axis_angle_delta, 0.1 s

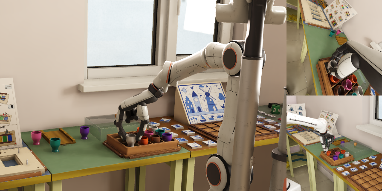R 531 -58 854, 2 1 -100, 90 44 3, 31, tips 20 38 176, 34 91 178, 9 91 178, -14 61 80, -31 59 72. Base. Camera -564 1143 1382, 64 -74 -22, -75 -66 4

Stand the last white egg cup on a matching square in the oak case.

position: -0.1 0.0 -1.0; rotation: -0.23 -0.79 -0.57 0.1; gripper: 1.6; thumb: 0.1 1.2 -0.3; index: -0.1 -0.7 -0.2; middle: 0.1 -0.4 -0.2; ring: 0.0 0.0 0.0; little: 0.1 0.0 0.0
base: 0.0 0.0 0.0
